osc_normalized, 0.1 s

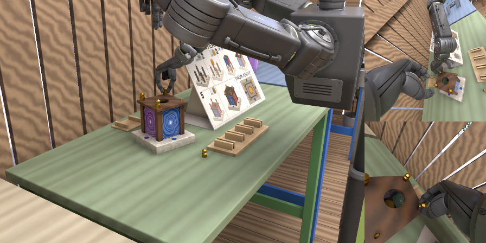R 524 53 157, 8 0 -100, 99 8 8, 5, tips 12 29 104, 21 46 105, 6 49 105, -8 36 47, -18 35 43. L 460 198 383, 0 0 -100, -45 89 0, 27, tips 12 -20 105, 20 -59 106, 5 -59 105, -8 -33 55, -18 -33 50. Base. Camera -65 1072 502, 43 -83 -36, -89 -46 -1

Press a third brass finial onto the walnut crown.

[-0.001, -0.001, -0.008, 0.000, 0.000, 0.000, 1.00, 0.000, 0.000, 0.000, 0.000, 0.000, 0.000, 0.000, 0.000, 0.000, 0.000, 0.000, 0.000, 0.000, 0.000, 0.000, -0.002, -0.001, 0.001, 0.000, 0.000, 0.000, 0.33, 0.000, 0.000, 0.000, 0.000, 0.000, 0.000, 0.000, 0.000, 0.000, 0.000, 0.000, 0.000, 0.000, 0.000, 0.000, 0.000, 0.000, 0.000]
